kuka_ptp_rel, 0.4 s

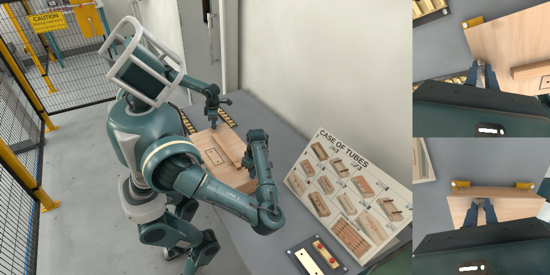R joints 54 43 -62 118 68 -103 142, 384 -165 108, 0 0 -100, -97 -25 0, 17. L joints 74 56 -86 119 -102 87 -145, 385 218 107, -1 1 -100, -48 -88 -1, 17. Torso joints 392. Base. Camera -36 -741 941, 27 70 -66, 90 -42 -8

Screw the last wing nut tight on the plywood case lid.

R: PTP_REL {A1 1.03, A2 0.37, A3 -1.20, A4 -0.10, A5 0.56, A6 0.81, A7 -12.26}
R: GRIP(45.6)
L: PTP_REL {A1 -0.70, A2 -0.24, A3 0.83, A4 -0.03, A5 -0.37, A6 0.70, A7 12.87}
L: GRIP(45.6)
